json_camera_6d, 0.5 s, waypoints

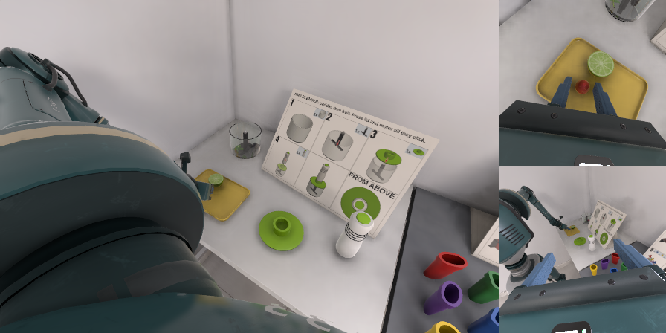R 436 165 48, -50 -33 80, 84 -41 36, 110. L -151 74 736, 15 11 98, 97 15 -16, 41. Base. Head 48 43. Camera 582, 0 -74 -68
{"right": {"position": [0.436, 0.165, 0.048], "rotation": [-0.208, -0.849, -0.486, 0.840, -0.410, 0.357], "gripper": 0.110}, "left": {"position": [-0.151, 0.074, 0.736], "rotation": [0.170, -0.982, 0.086, 0.974, 0.154, -0.165], "gripper": 0.041}, "base": [0.000, 0.000, 0.000], "head": [0.833, 0.745]}

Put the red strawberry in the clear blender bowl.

{"right": {"position": [0.436, 0.165, 0.048], "rotation": [-0.208, -0.849, -0.486, 0.839, -0.410, 0.357], "gripper": 0.110}, "left": {"position": [-0.150, 0.078, 0.745], "rotation": [0.169, -0.982, 0.085, 0.974, 0.154, -0.164], "gripper": 0.022}, "base": [0.000, 0.000, 0.000], "head": [0.833, 0.745]}
